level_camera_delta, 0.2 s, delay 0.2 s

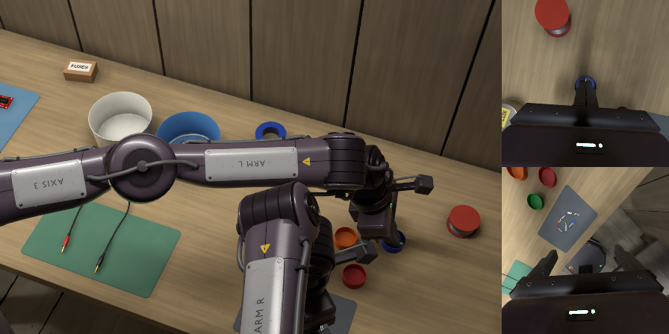R 60 988 434, 0 100 0, 40 0 -91, 110. L 238 1119 638, 38 92 -8, -22 0 -98, 0. Camera 1136, -1 82 58, 100 1 0

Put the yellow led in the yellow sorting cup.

R500500500500500500500 L500493500500500500503
